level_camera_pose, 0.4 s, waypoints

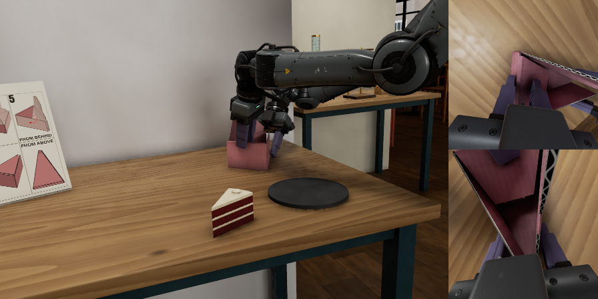R 101 286 1089, -35 77 -54, -84 0 55, 48. L 41 228 997, -12 95 29, 54 -18 82, 26. Base. Camera 306, -1 24 97, 100 6 0
R525571522465577446416500555048 L510557499488595529554482582026 B500500500

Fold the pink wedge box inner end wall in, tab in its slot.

R525572522465577447416500555043 L511558499487595527553484583026
